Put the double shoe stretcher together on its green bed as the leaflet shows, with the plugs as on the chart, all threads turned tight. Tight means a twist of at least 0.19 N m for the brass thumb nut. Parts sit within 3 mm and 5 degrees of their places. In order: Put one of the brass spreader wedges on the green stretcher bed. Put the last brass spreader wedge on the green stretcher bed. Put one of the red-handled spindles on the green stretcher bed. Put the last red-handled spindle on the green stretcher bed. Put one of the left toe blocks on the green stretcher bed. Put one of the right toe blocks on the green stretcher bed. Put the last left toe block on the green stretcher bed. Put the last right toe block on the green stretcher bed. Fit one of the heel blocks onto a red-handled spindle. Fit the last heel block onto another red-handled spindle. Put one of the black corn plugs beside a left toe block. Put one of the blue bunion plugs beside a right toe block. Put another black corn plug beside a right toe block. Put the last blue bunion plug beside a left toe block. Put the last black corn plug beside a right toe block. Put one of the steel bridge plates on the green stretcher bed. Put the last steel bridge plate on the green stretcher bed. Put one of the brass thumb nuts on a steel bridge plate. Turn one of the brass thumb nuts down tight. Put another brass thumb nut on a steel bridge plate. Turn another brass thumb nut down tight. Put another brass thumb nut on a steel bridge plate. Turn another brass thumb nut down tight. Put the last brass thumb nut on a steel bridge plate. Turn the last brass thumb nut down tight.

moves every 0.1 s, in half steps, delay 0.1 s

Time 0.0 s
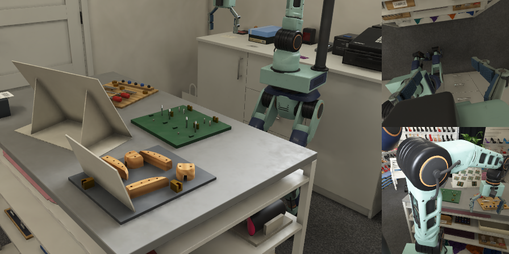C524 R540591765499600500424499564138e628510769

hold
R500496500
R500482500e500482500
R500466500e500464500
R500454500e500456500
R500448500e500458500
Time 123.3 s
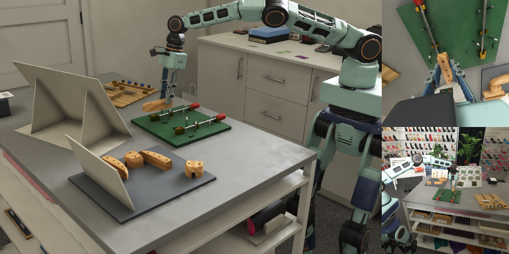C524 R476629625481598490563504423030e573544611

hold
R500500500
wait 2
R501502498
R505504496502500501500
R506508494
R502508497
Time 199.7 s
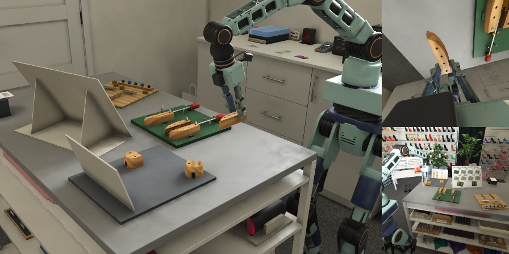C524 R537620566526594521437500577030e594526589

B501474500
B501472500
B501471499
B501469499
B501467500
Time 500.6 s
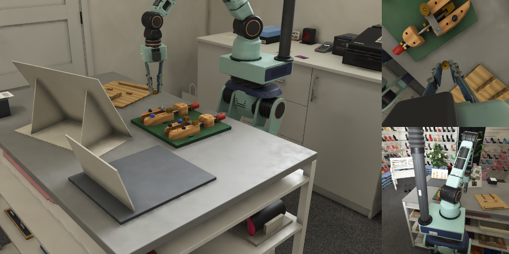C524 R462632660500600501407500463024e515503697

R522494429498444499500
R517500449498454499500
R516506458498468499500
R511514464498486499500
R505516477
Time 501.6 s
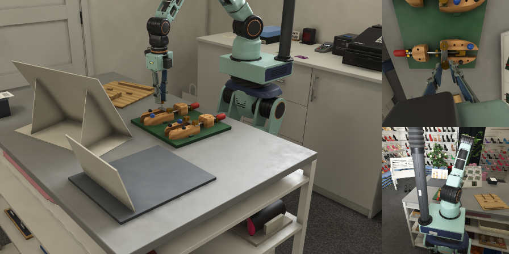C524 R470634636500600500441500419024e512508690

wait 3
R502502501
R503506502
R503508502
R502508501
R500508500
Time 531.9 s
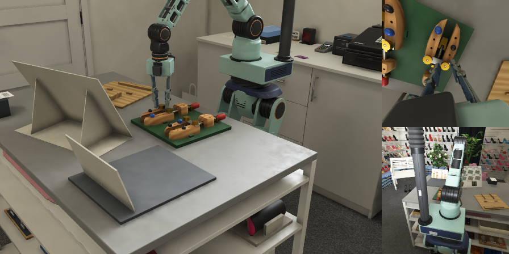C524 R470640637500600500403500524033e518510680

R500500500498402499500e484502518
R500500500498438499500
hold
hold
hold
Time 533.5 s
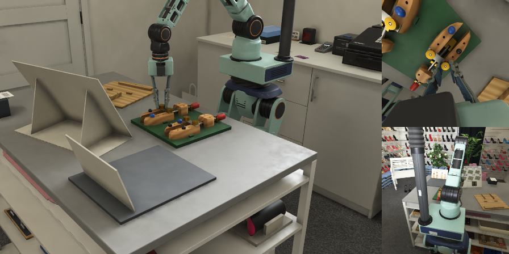C524 R470640637500600500400500501023e517509681

R500500500502610501500
R500500500502608501500
R500500500502608501500
R500500500502608501500
R500500500503606499500
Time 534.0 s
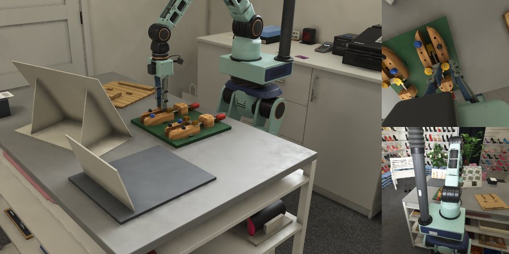C524 R470640637500600500451500587023e523509674

R500500500503608499500
R500500500504610501500
R500502500503606502500
R500502500503608502500
R500502500503590499500
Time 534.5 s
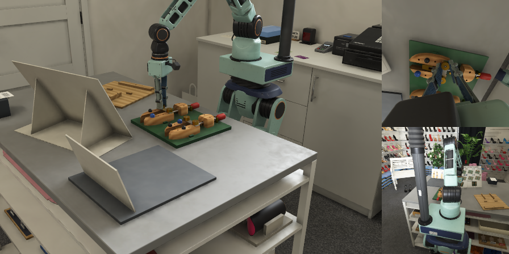C524 R470640637500600500549500587023e529511666

R500502500503564499500
R500502500503542499500
R500502500502534501500
R500502500500534500500
R500502500500534500500
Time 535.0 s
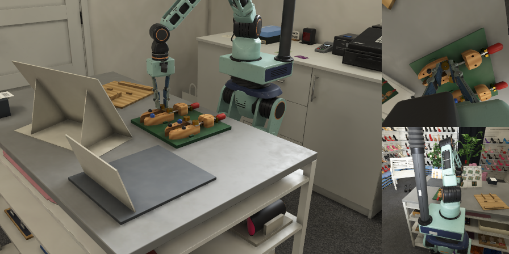C524 R470640636500600500589500546023e533513662

R500502500500530500500
R500502500501520498500
R500502500501514498500
R500500500500496500500
hold
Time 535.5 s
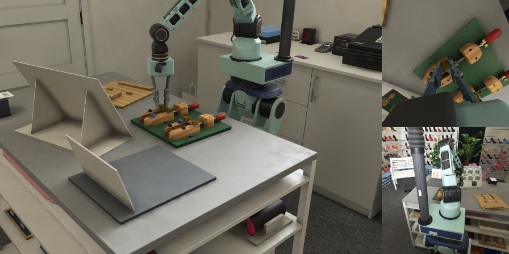C524 R470640636500600500597500526023e534514660

hold
hold
hold
R501498498500510500500
R501496498500520500500
R501496498500524500500
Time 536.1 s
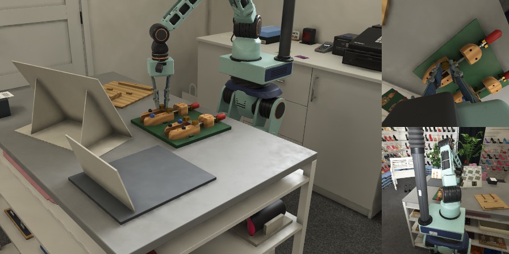C524 R470640636500600500596500528023e534514660

R501496498500522500500
R501496498500516500500
hold
hold
R500500500500500500500
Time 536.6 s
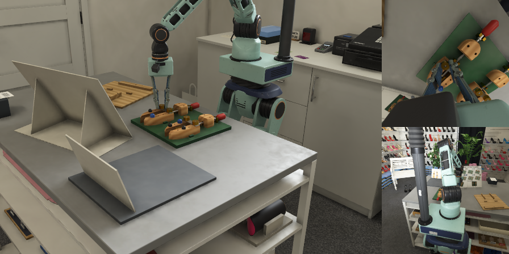C524 R470640636500600500599500511023e535514659

hold
hold
hold
R500500500500500500511
hold
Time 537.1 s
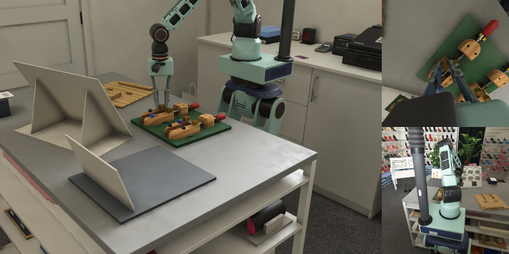C524 R470640636500600500599500511023e535514659

hold
hold
hold
R502490501
R503476499
R503454499500502500500
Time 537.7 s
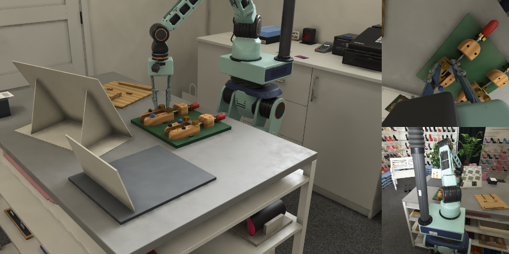C524 R470639636500600500599500511034e535514660

R502432501500502500527
R509416508
R518402516
R524408522
R524420522
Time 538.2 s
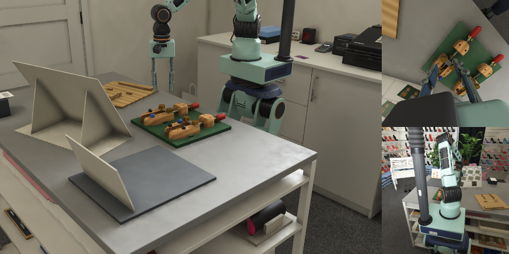C524 R473619638499600500599501510054e543504668

R520436518
R517452514
R511468509
R506480506
R502490501
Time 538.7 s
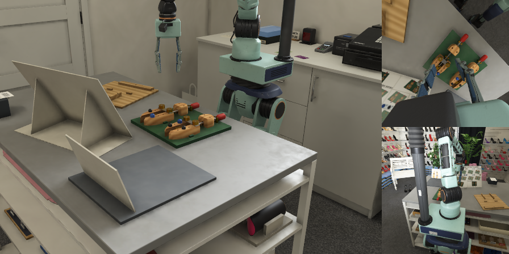C524 R477604642500600499599501510061e550496679

R502496501
hold
R500500500
hold
hold
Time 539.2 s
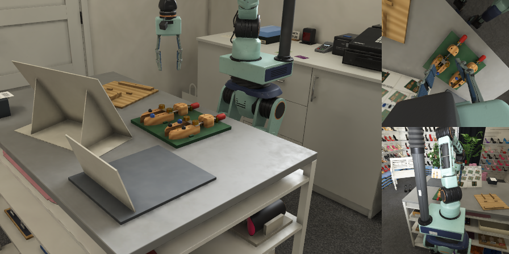C524 R478602643500600500599500510061e550496679

hold
hold
hold
hold
hold
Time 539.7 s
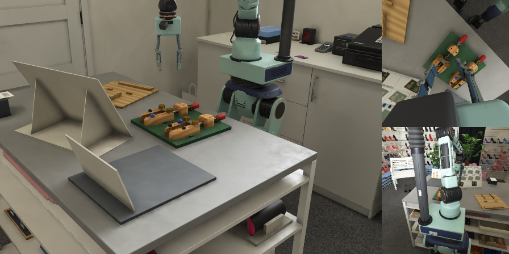C524 R478602643500600500599500510061e550496679

hold
hold
hold
hold
hold
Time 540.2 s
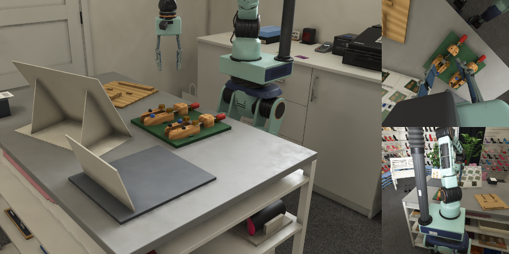C524 R478602643500600500599500510061e550496679

done
